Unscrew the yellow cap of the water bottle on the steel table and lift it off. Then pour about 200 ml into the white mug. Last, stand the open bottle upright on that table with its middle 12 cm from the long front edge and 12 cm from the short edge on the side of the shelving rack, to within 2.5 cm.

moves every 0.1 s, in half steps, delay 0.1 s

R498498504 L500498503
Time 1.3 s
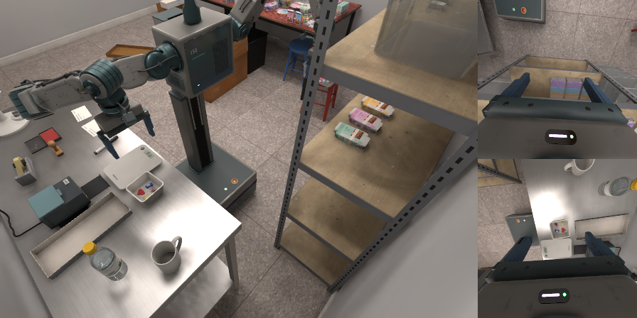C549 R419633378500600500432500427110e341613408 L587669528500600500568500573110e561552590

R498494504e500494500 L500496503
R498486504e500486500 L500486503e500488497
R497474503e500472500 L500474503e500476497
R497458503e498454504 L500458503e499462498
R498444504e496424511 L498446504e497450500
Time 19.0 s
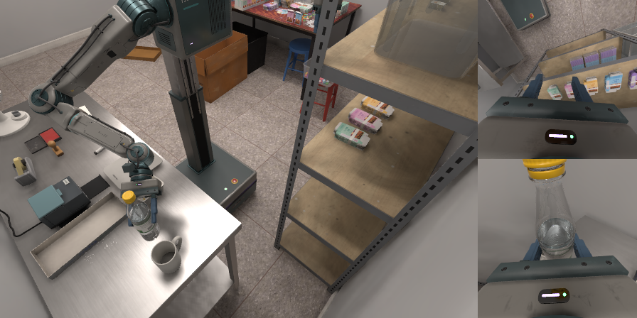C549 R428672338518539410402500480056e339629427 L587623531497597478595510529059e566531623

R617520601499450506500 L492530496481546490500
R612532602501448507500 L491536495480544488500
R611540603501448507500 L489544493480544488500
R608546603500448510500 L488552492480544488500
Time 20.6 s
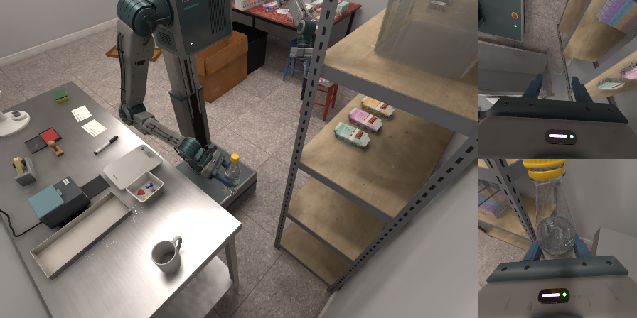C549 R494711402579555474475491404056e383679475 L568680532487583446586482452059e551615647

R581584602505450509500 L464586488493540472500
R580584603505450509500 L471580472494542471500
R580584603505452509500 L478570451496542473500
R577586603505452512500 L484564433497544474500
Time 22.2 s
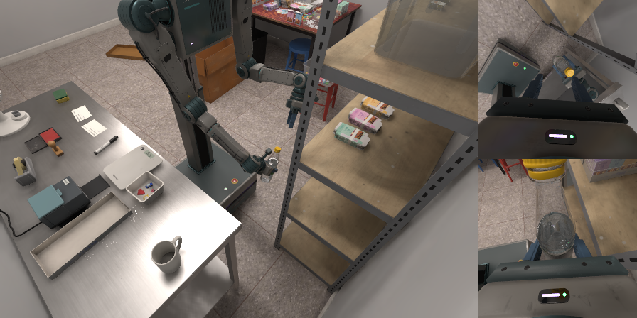C549 R538766461552570549566502425056e447677476 L556717481475589461491458410059e503683562

R499498506 L458536436513544487500
L458532446514540489500
L466522458511534491500
L473514470508526494500
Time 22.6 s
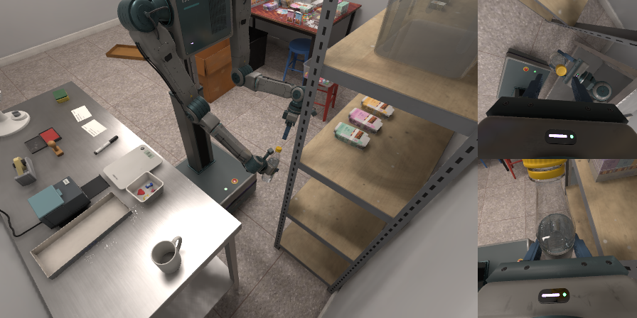C549 R539767462551571549568502427056e447677476 L549723471474593474467466412059e497681546

hold
hold
hold
hold
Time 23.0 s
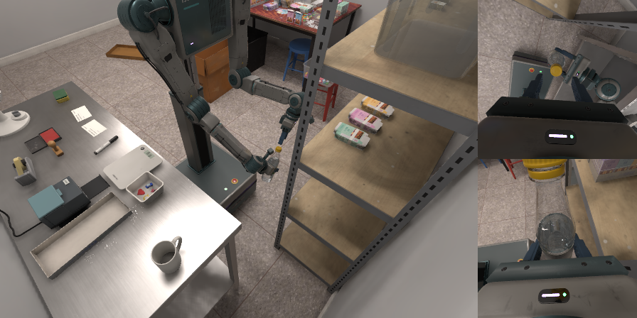C549 R539767462551571549568502427056e447677476 L547724468473594479458469415059e496680542

hold
hold
R499498498
R497498497 L497496503
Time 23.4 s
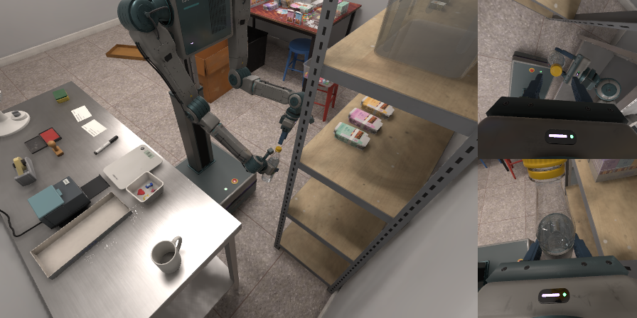C549 R539767462551571549568502427056e447677476 L547724468473594479458469415059e496680542

R497498497
hold
hold
L494512499500500500492
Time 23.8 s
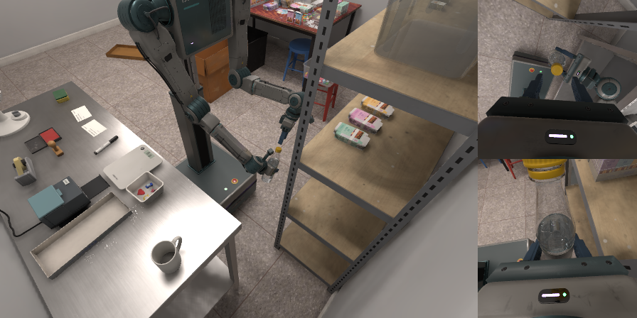C549 R539767461551571549568502427056e447677475 L547724468473594479458469415059e496680542

L491528495
L486548493
L484558490
L484554490
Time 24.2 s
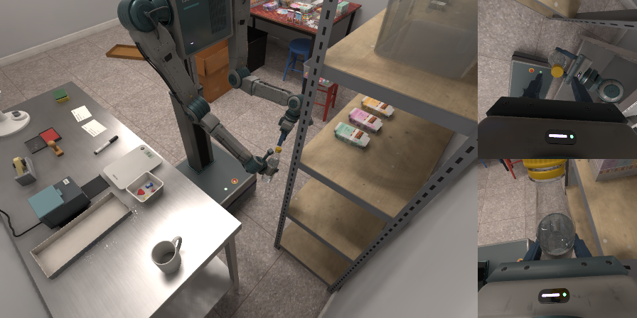C549 R539767461551571549568502426056e447677475 L546729467473594479458469415051e495680542

L485542491
L491524495
hold
L497502500
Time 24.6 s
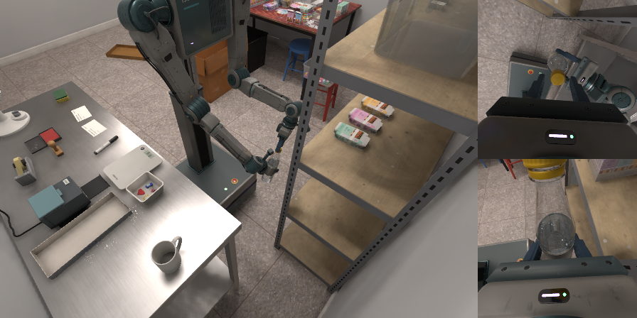C549 R539767461551571549568502426056e447677475 L544736466473594479458469415051e494680542

L497498500500500500460
L498498501500500500460
L498496501500500500460
hold
hold
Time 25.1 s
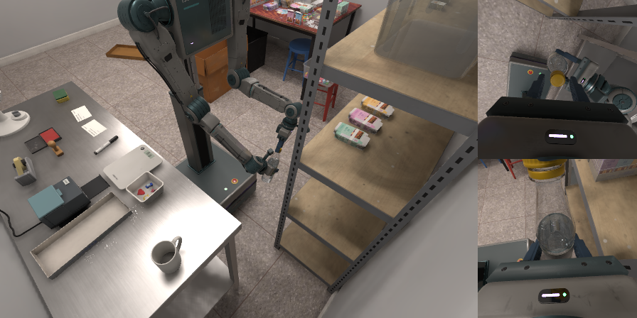C549 R539767461551571549568502427056e447677475 L544737466473594479458469415049e494680542

L498498501500500500462
hold
hold
L498498501500498500500
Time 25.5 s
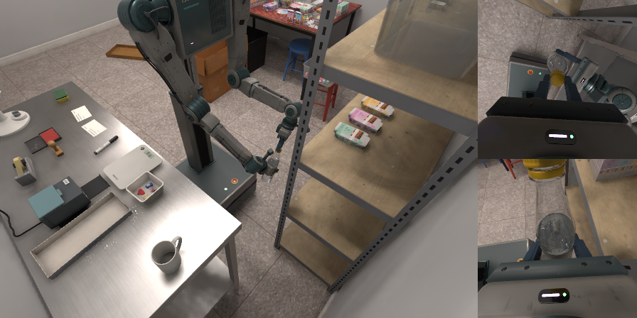C549 R539767461551571549568502426056e447677475 L544737466473594479458469415031e494680542

L498498501505482503500
L498498501511462507500
L498498501519434513500
L498498501525410521500
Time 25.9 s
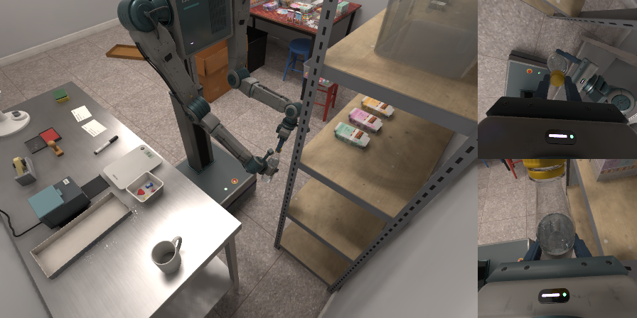C549 R539767462550571550569503428056e448677474 L544737466473594479468471410031e494680542

L498498501532390526500
L498498501536378528500
L497498503537372529500
L497498503537370529500
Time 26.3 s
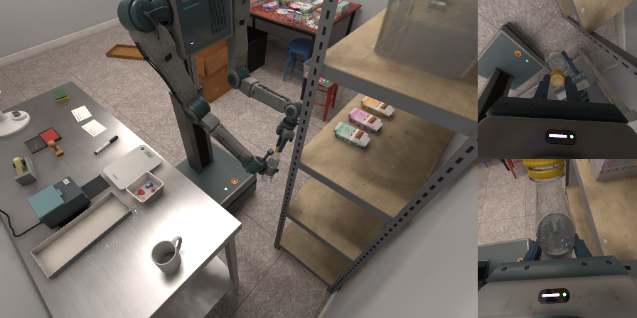C549 R539767462551571549568502427056e448677475 L544737466473594479529487405031e494680542

L498498501537368529500
L498498501538368531500
L498498501538368531500
L498498501538368531500
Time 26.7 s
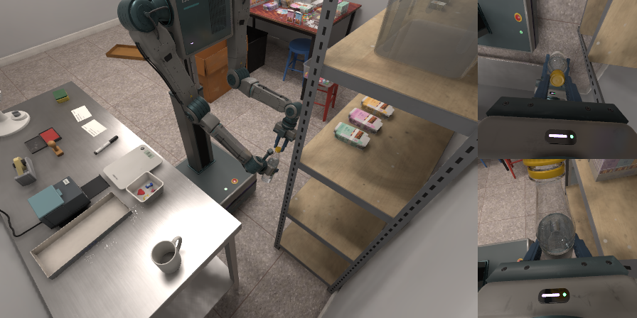C549 R538767462551571549568502427056e447677475 L544736466474594478585512449031e494680542

L497500503537368532500
L497500503537368532500
L497500503537368532500
L497498503537370532500
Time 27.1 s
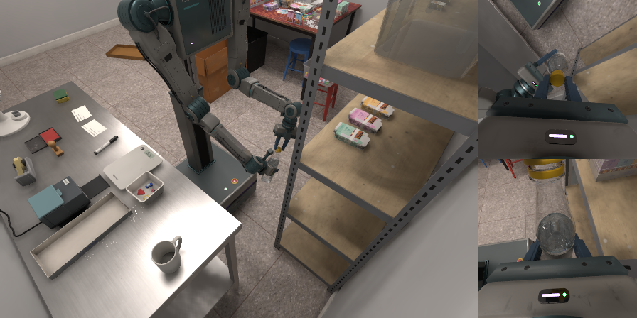C549 R538767461551571549568502427056e447677475 L544737466474594478592531523031e494680542

L497498503537370532500
L496498501537368532500
L496500501537368532500
L496500501537368532500
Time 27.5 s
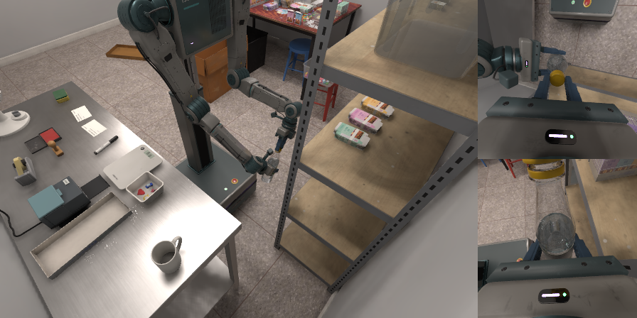C549 R538767461551571549568502427056e447677475 L544736466474594478554533578031e494680542

L496500501537368532500
L496500501537368532500
L496500501537368532500
L497500500537368532500
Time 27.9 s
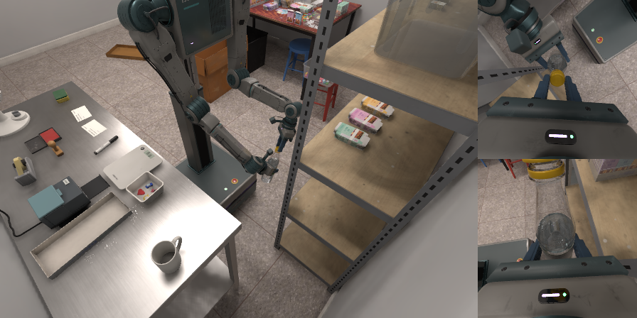C549 R538767461551571549568502427056e447677475 L544736466474594479472514595031e494680542

L497500500535368530500
L497500500535368530500
L496500501537368529500
L496500501537368529500
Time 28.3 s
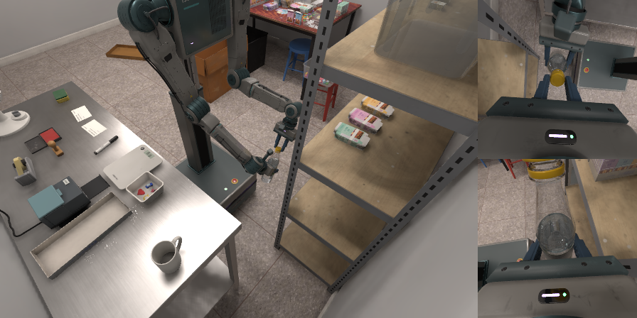C549 R538767461551571549568502427056e447677475 L544736466474594479420491559031e494680542

L496500501537368529500
L497500500534376529500
L500494503525410521500
L501486504515448511500
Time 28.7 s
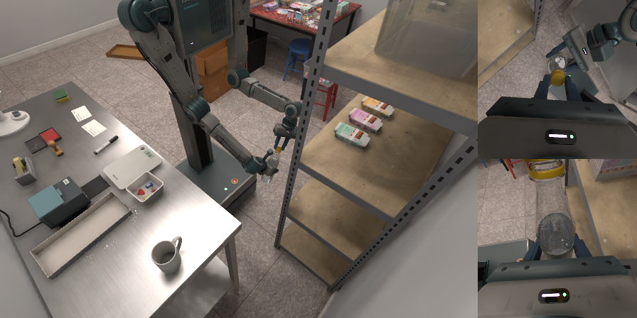C549 R538767461551570549568502426056e447677475 L544736466473594479407469480031e494680542

L505476506
L506470508
L505474506
hold
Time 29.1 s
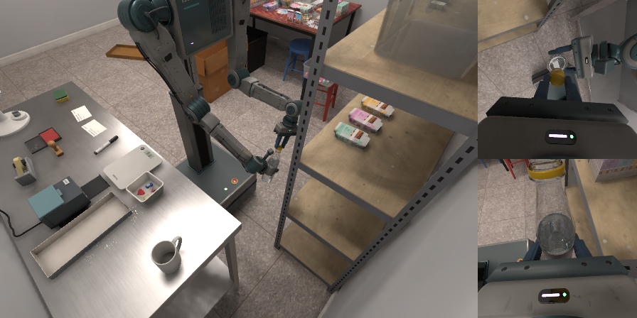C549 R539767461551570549568502426056e447677475 L544734467474594479412468465031e494680542

hold
hold
hold
L504482505499500498500
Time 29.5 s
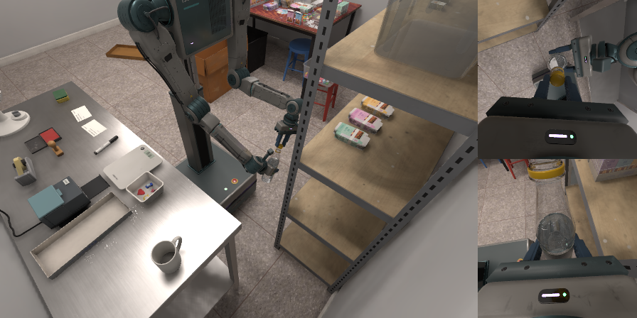C549 R539767461551571549568502426056e447677475 L545732467474594479412468465031e494680542

R496494498 L509464508496500495500
R491484492502502499500 L521438513495500491500
R482472481502504499500 L533418514495500488500
R469454466502508496500 L554400512494500484500
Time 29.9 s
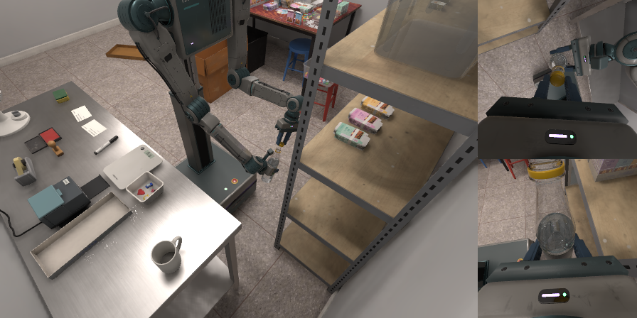C549 R538766461551570549567502426056e446678476 L547726468476594477411469465031e495680543

R459440451502510493500 L572390508495500481500
R447424435504512492500 L587388501495500478500
R439410423505514491500 L594390495497500477500
R434402417507516489500 L597396482497502477500
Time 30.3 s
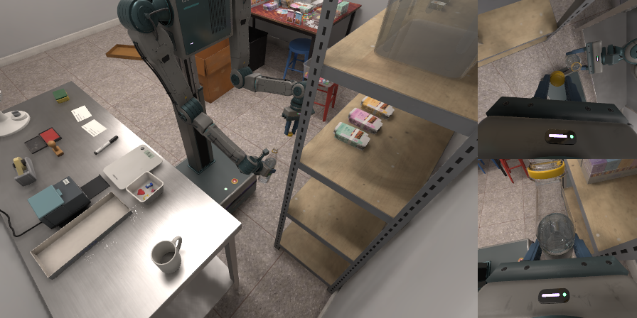C549 R532757452556568547563501422056e434681477 L559709469486596474409478466031e503679542

R429398414505518488500 L599400473499502477500
R427400412505520488500 L598406455502502480500
R427400412507520489500 L594414441506500482500
R427400412507520489500 L588430422510500487500
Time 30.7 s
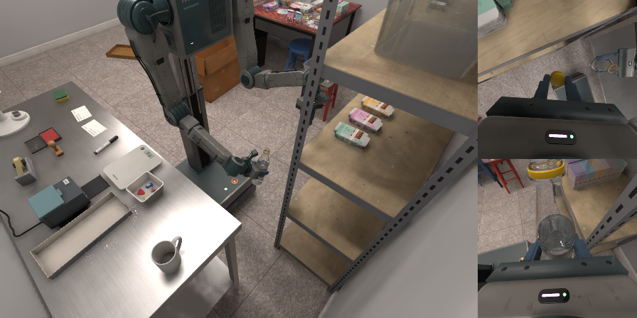C549 R522743440564564543556500417056e422683475 L573695465496596474406488467031e513676536

R427400412507520489500 L579444407515502490500
R425402412507520489500 L571466395519502495500
R423404410508522491500 L562484387520502496500
R421406410508522491500 L549508387522502498500
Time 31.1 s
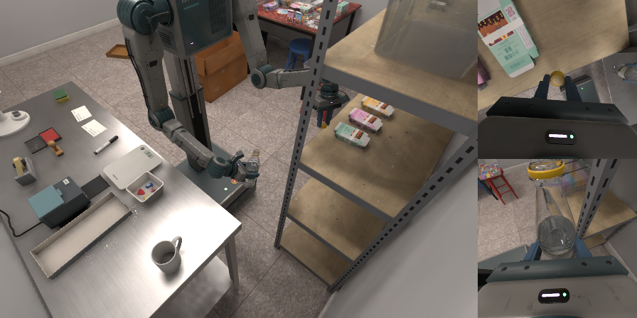C549 R508726424573558537545501411056e401682465 L588686448502599483406496467031e528662515

R421408410508522491500 L538526396521502501500
R418410410509524492500 L525542420520500502500
R415412409509524492500 L514548447517500502500
R412416409509526495500 L504546473513500503500
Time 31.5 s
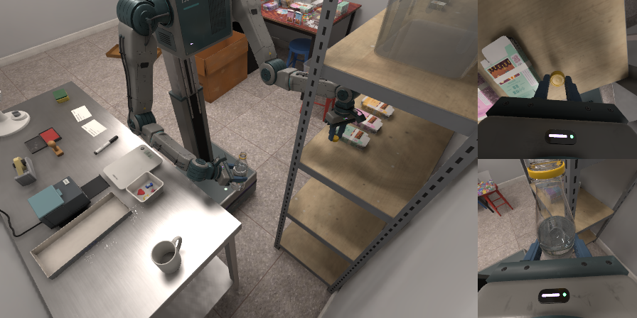C549 R497713410579553531534503406056e388677456 L594689433501600494405499468031e535650504

R411420410509526495500 L498538491507500502516
R406424411510528497500 L497524503
R403428411512528495500
R399438409513528497500 L499502506500500500500
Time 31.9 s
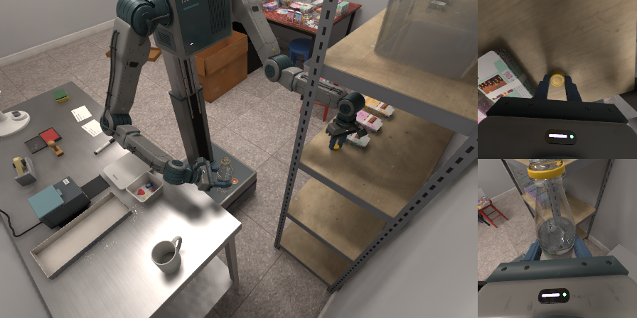C549 R480699393585549520518509402056e363661440 L595696429500600500405500467035e538644500

R394446409514528499500
R388456411516530500500
R382466413517532502500
R378478419518532503500
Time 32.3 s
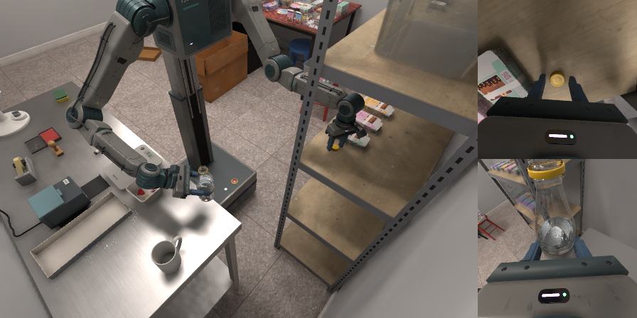C549 R463691378587547510503517401056e346640429 L595697429500600500405500468047e538644500

R378488424519532505500 L500494503
R386498434519530505500 L500482503493500498500
R399502446517526504500 L501466502489500496500
R420504460513520503500 L502446506480500491500
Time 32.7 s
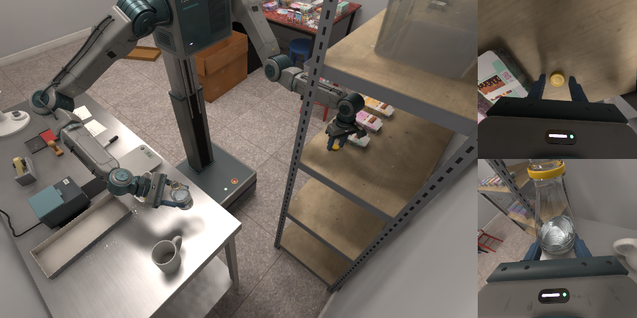C549 R446690367587549501487526404056e339624424 L595696429500600500405500468047e538644501

R441502473510514502500 L501432517473500489500
R466498487 L497434544468500483500
R482494497503504500500 L492444572464500478500
R493494504 L485460598461500475500
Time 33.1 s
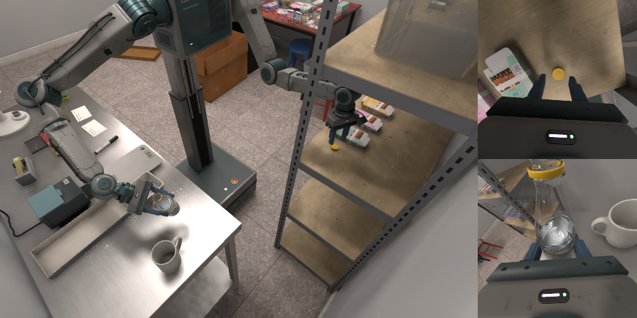C549 R434692360586550496478532408056e336615421 L595686432508598484406502467047e531656509

R497494505500502500500 L480472617461500472500
L478482627462498469500
L478488630463498471500
L477490633463498471500
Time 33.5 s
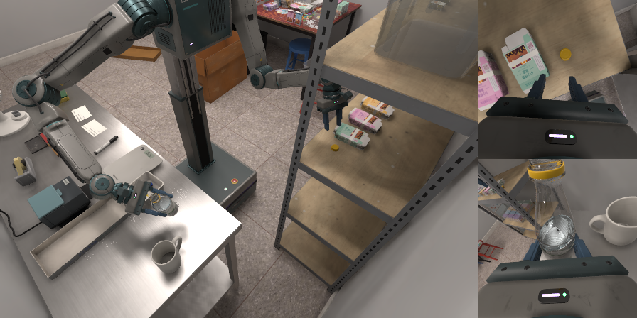C549 R434692361586550496477532408056e336615421 L592682450523590464407509466047e519672529

L476490631464500472500
L477492623467500473500
L478492609470500476500
L483494586476500481500
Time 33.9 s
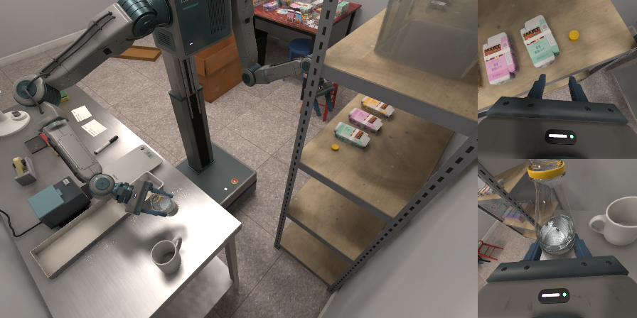C549 R434692361586550496477532408056e336615421 L589680470536577447409517463047e510682558

L487494563481500487500
L492496538
hold
L499498508
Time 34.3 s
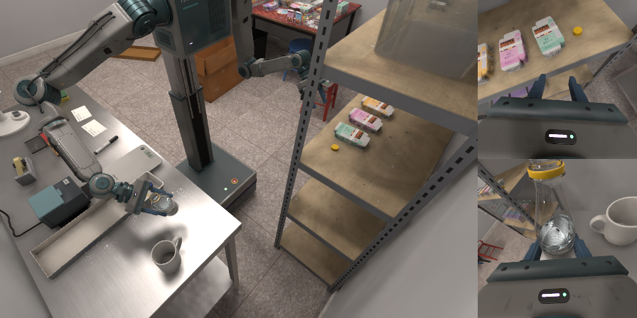C549 R434692361586550496477532408056e336615421 L586680480541568440410520461047e508682572

hold
R500494503
hold
hold
